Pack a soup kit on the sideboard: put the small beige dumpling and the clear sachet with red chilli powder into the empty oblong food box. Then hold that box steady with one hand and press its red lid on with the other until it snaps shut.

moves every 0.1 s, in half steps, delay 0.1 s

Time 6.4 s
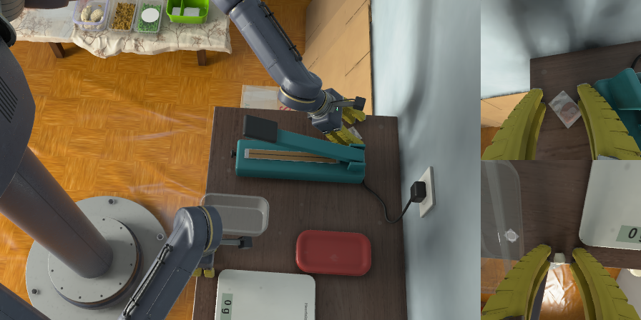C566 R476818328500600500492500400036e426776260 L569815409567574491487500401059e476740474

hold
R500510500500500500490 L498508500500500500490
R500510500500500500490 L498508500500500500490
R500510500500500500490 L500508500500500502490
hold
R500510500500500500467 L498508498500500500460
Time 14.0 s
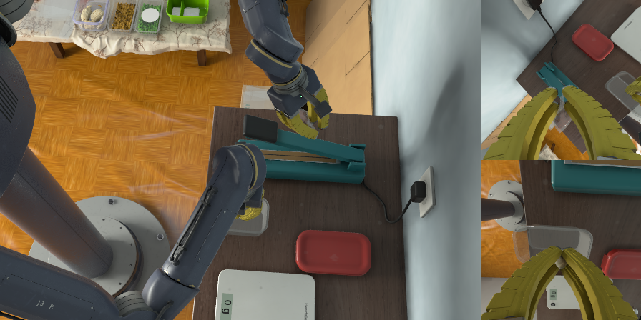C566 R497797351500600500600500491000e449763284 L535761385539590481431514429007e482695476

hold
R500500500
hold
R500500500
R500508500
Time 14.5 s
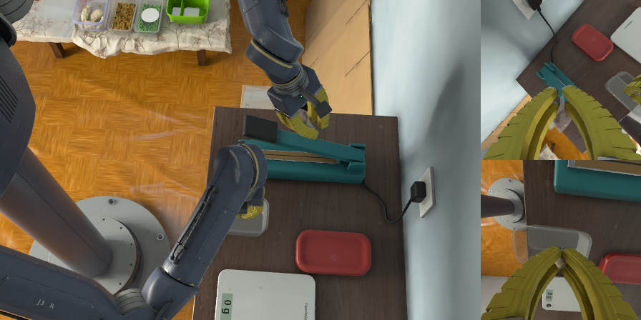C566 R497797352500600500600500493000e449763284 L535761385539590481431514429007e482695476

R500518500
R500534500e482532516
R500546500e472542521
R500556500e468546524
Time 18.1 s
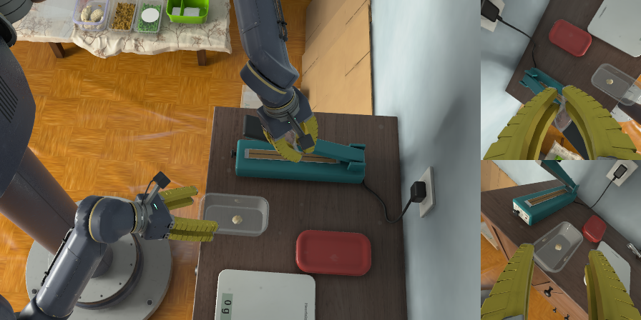C566 R475793348581553524544471415089e376807280 L526765371527595482416514448007e487693463

R468534516526530465503e357514568 L429546443516538514500
R470534515527528467500e350506603 L432546449515536512500
R469532513523528469500e354494633 L435546457515532510500
R477524511516520478500e405490591 L454532469511522509500
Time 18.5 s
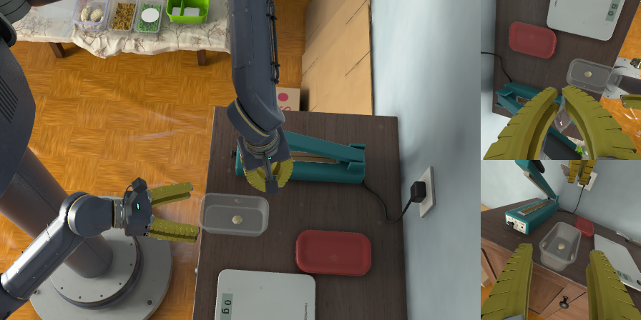C566 R469800351595528512517482403092e346810295 L511774358514598488404510475007e491694448

R487514507e477496513
Re522502461 L500502498
R500502500e538504445
R496506502504506496500e528502463 L487510495500506502500
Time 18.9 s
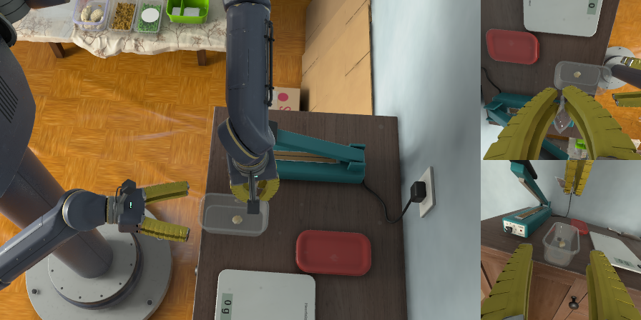C566 R466803353598518505507488401092e337809302 L505778354509599492401508485007e492695442

R487518506512516485500e496500502 L460534484507518507500
R479524508518520478500e468498538 L440554481511524509500
R481520508516516482500 L436562487511524509500
R489512507511510489500 L443556498509520507500
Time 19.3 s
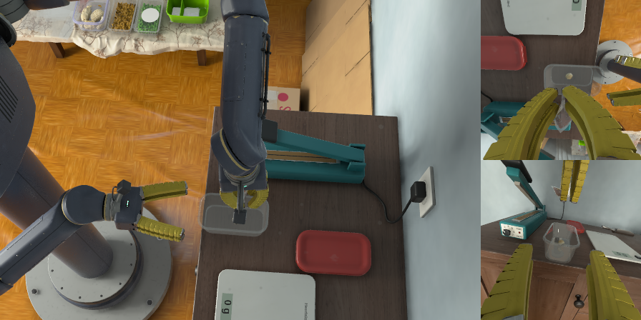C566 R463806353600508497497495400092e337809301 L498785352504600495400504496007e493698436

L460542502505514506500
R498502500 L476526501502508502500
R500500500500500500500
L496502500
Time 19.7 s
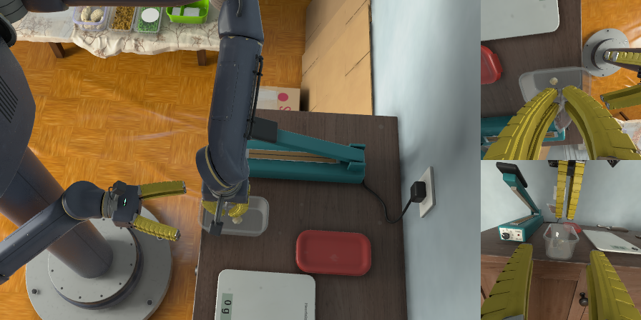C566 R462808354600504493493500400092e335808305 L489794352500600500400500507007e493704432

L500500502500500502500
hold
hold
hold
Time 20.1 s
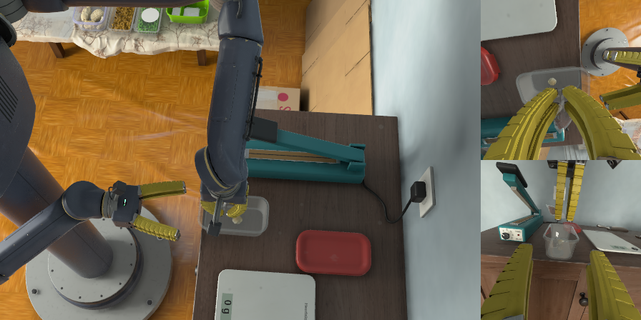C566 R462808354600504493493500400092e335808305 L488795352500600500400500508007e493704432

hold
hold
L500510496
L501522494
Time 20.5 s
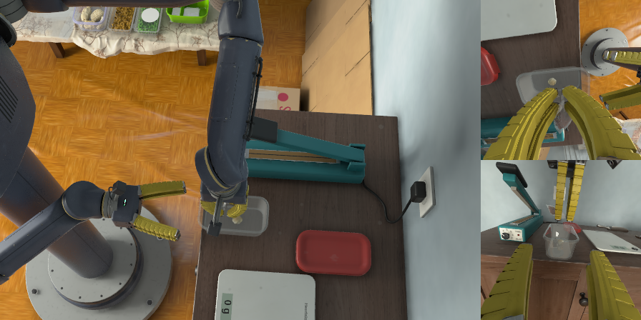C566 R462808354600504493493500400092e335808305 L488795352500600500400500508007e493704432

L501542492
L501556492
L499560494
L502552496500502498500
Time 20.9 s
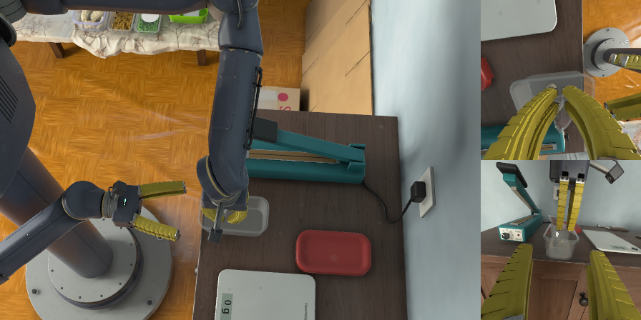C566 R462808354600504493493500400092e335808305 L489804350499600500400499508007e493712428

L500538498
L500522500500500500529
L500508500
hold
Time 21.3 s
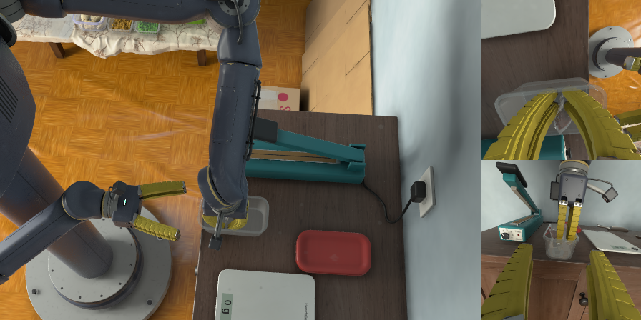C566 R462808354600504493493500400092e335808305 L488812350499600501400499508007e492716427

hold
hold
hold
hold
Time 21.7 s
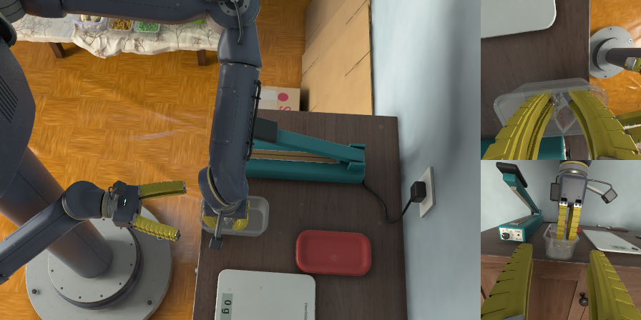C566 R462808354600504493493500400092e335808305 L488812350500600500400500508037e492716427

hold
L500498500
L500488500
L502472500500500498508
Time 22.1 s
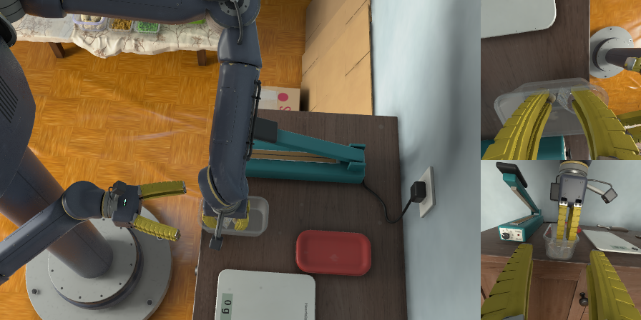C566 R462808354600504493493500400092e335808305 L488811350500600500400500508037e492715427

L504452500498498498500
L510440497498492498522
L523442493493482495500
L535454488491474493535
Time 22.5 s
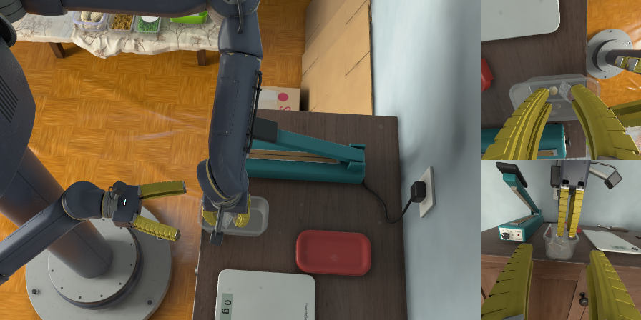C566 R462808354600504493493500400092e335808305 L490800349502600499400502504041e493708430

L549468485487464489500
L558478480485458488526
L560482481484456486500
L562480481484456484517
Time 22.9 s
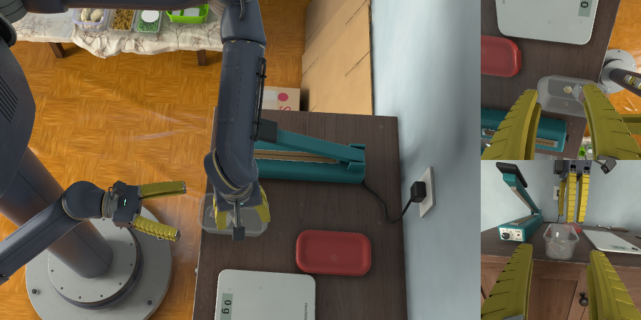C566 R462808354600504493493500400092e335808305 L501794345511599490403509476086e493708433

L560482481482456484500
L560484481482456486507
L561488483484454486500
L560492481484454484500
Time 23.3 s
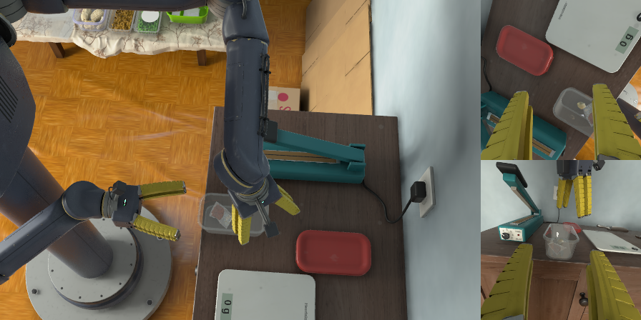C566 R462808354600504493493500400092e335808305 L514790342526595485418513444101e493711433

L560500481482456484500
L560506481482456484505
L560510481484456484500
L560512481484456484503e496524466
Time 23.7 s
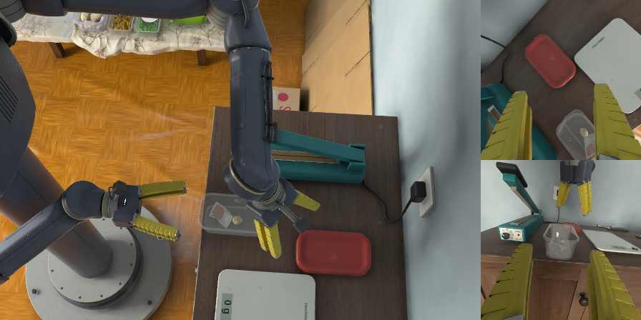C566 R462808354600504493493500400092e335808305 L528790338541590485444512418106e492717429

L561512483484456486500e497508458
L559512483484456486500e499494450
L554510482484458484500e498486444
L551510484486462485500e498484444
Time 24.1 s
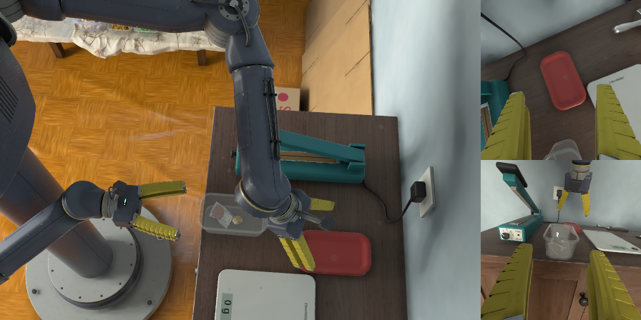C566 R462808354600504492492500400092e335808305 L541793334554584491475506403109e492717419

L539506490491472489500e497488454
L525504493493482493500e497494470
L512502497
L504500500500498498500
